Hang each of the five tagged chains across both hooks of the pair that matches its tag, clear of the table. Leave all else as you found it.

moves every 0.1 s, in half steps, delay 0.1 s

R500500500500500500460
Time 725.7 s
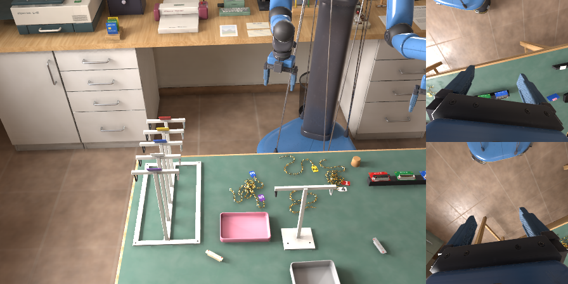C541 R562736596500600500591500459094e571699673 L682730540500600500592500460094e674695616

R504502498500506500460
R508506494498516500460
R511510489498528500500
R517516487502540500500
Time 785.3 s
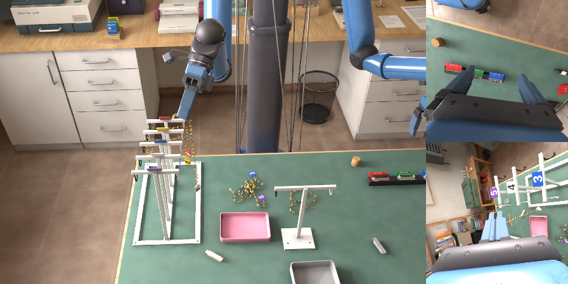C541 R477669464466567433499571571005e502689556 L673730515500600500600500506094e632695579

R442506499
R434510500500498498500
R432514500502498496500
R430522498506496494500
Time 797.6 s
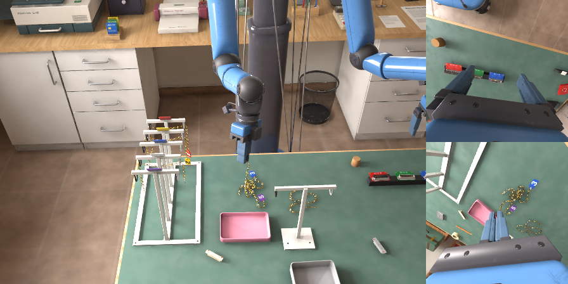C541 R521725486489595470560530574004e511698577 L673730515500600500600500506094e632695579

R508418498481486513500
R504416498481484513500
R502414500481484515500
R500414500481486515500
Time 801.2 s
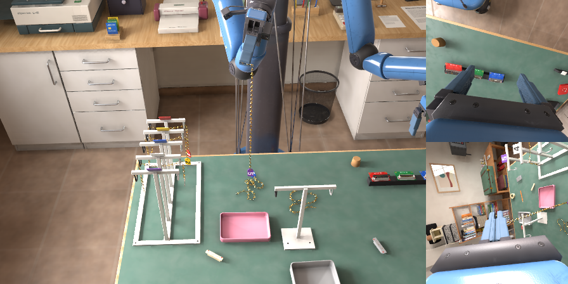C541 R520644487471549418498585552004e525689561 L673730515500600500600500506094e632695579

R494500496
R485500489502502500500
R479502479
R474502471504500502500
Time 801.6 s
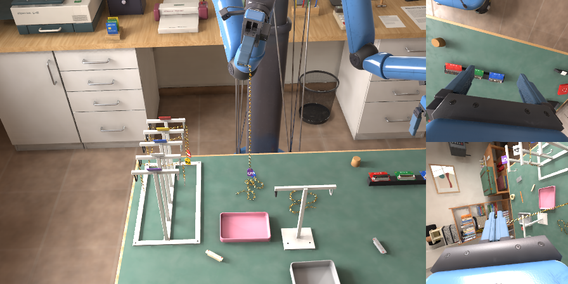C541 R517644484470550419498585553004e523689559 L673730515500600500600500506094e632695579

R468502468504500502500
R462502462504502500500
R457502456506502500500
R453504451506502502500
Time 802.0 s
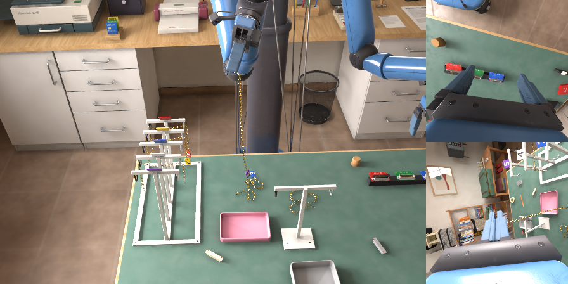C541 R508645474469554422498582557004e519686553 L673730515500600500600500506094e632695579

R447506445508502502500
R440506439510502501500
R440504437510502501500
R443504441510502499500
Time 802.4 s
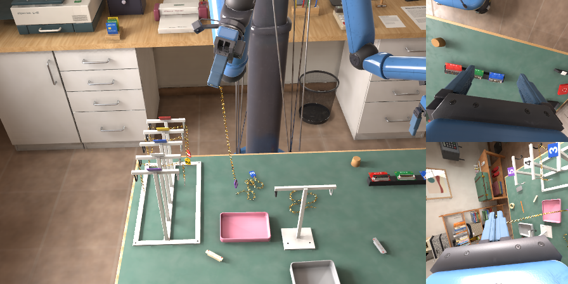C541 R496646462468559426499578562004e511681545 L673730515500600500600500506094e632695579

R449504449510502499500
R455504454508502502500
R464502462506500502500
R470500470506500500500
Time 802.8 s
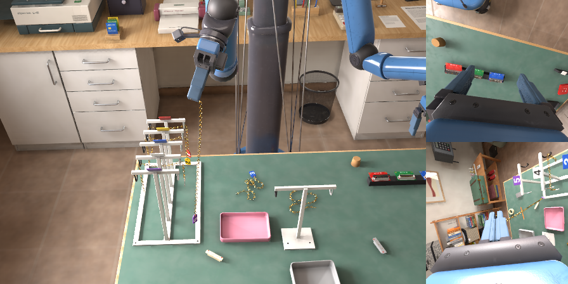C541 R486647452467564430499574568004e506675538 L673730515500600500600500506094e632695579

R475500475504502500500
R479502479504502502500
R485502485
R489500491502500500500
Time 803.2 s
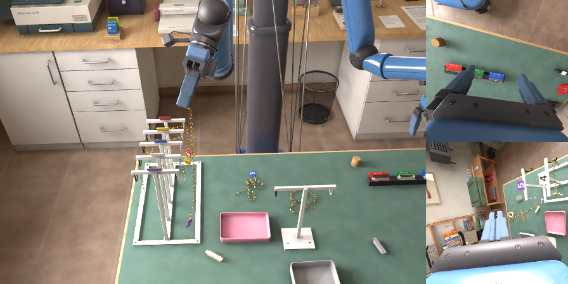C541 R481648447466566433500571570004e503672535 L673730515500600500600500506094e632695579

R496498496
hold
hold
hold
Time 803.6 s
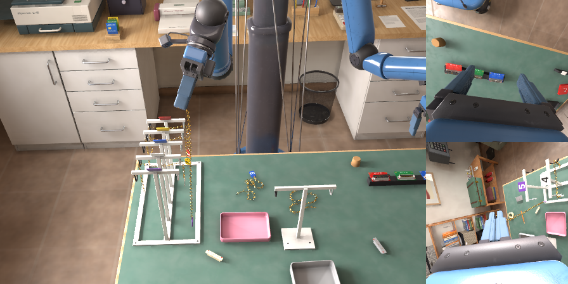C541 R481647446466566433500571571004e503672534 L673730515500600500600500506094e632695579

hold
hold
hold
hold
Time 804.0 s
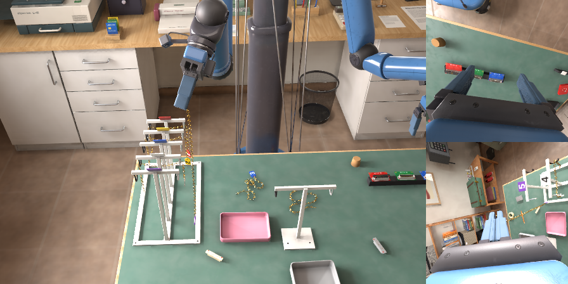C541 R481647446466566433500571571004e503672534 L673730515500600500600500506094e632695579

hold
hold
hold
hold
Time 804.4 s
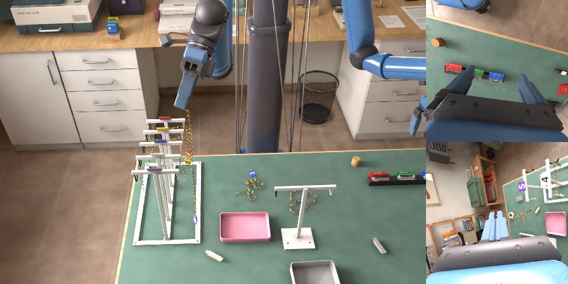C541 R481647446466566433500571571004e503672534 L673730515500600500600500506094e632695579

hold
hold
hold
hold
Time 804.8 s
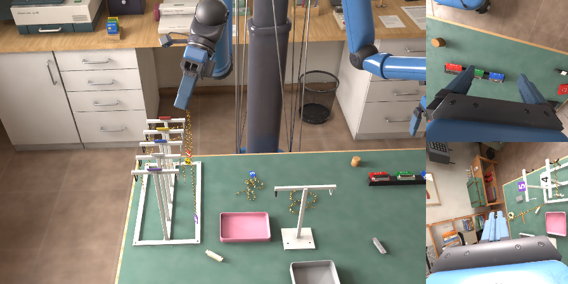C541 R481647446466566433500571571004e503672534 L673730515500600500600500506094e632695579

hold
hold
hold
hold
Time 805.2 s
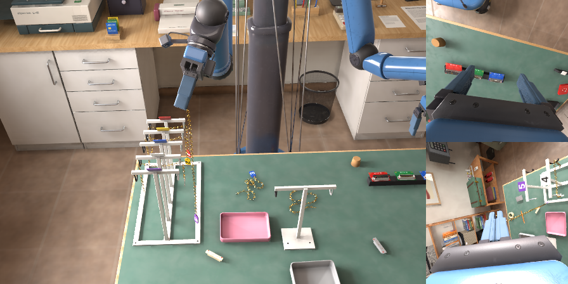C541 R481647446466566433500571571004e503672534 L673730515500600500600500506094e632695579

hold
hold
hold
hold
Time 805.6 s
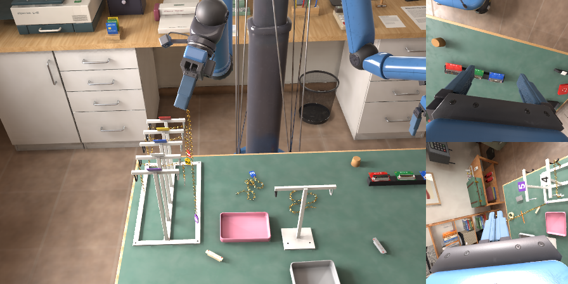C541 R481647446466566433500571571004e503672534 L673730515500600500600500506094e632695579

hold
hold
hold
hold
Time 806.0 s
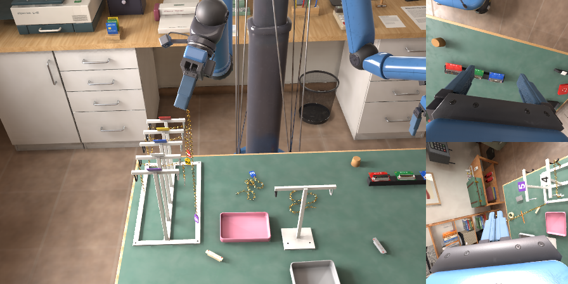C541 R481647446466566433500571571004e503672534 L673730515500600500600500506094e632695579

hold
R498500500
R486502499
R472504500
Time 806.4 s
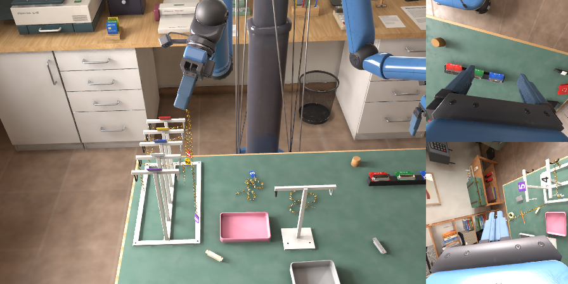C541 R479648446466566433500571571004e502672535 L673730515500600500600500506094e632695579

R456504499
R442506499
R434508500
R430510500500498500500
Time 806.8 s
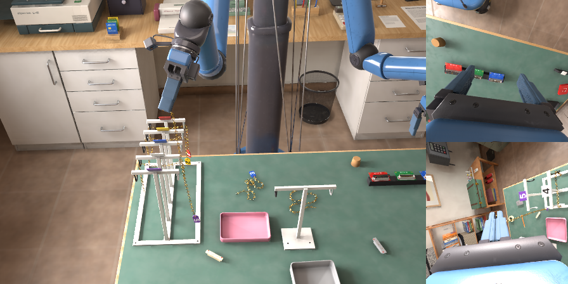C541 R467649446466566433500571571004e495672535 L673730515500600500600500506094e632695579

R432516500500498498500
R432522500500498498500
R428532500500496498500
R424540498500496496500
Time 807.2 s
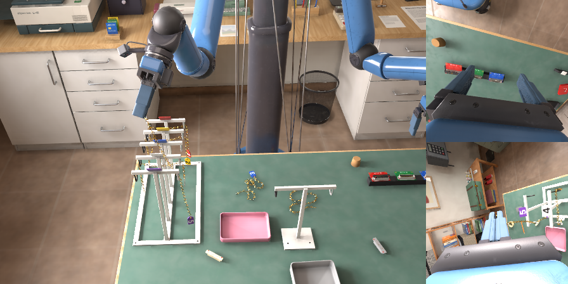C541 R452654446469567433499571571004e486673538 L673730515500600500600500506094e632695579

R422544498500496494500
R424548498500494494500
R430556500500492492500
R436562500500492492500
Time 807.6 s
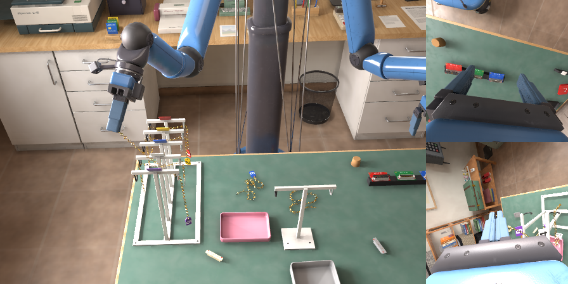C541 R435666445476569432500570571004e477674543 L673730515500600500600500506094e632695579

R446566499499490490500
R458570498499490490500
R468574500501488488500
R476576499501488488500
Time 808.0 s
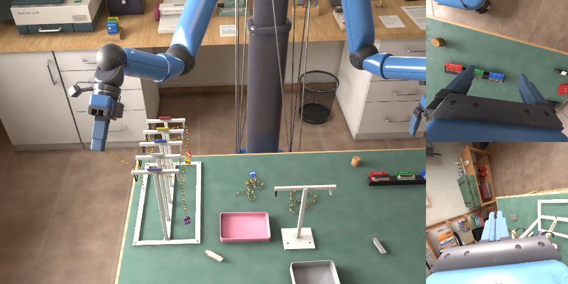C541 R425682445487571430499570571004e471674547 L673730515500600500600500506094e632695579

R482578499499488488500
R488580499499488488500
R492576498499488488500
R498572500499490490500
